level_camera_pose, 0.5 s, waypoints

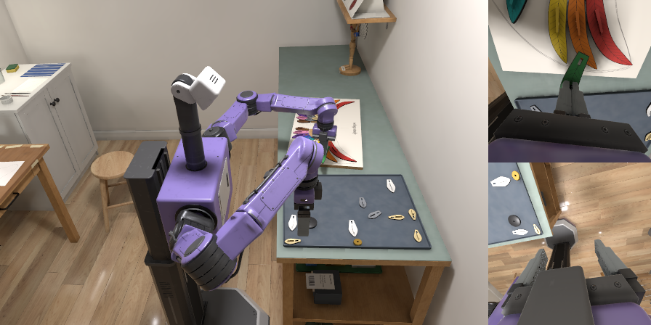R 111 741 742, 0 100 0, -9 0 -100, 94. L 281 954 1351, 0 100 0, 94 0 -33, 5. Base. Camera 1893, -4 59 81, 100 6 0
R528685435500600500491500400094 L570739588500600500594500467005 B500500500

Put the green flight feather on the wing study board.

L563744619500600500590500456000
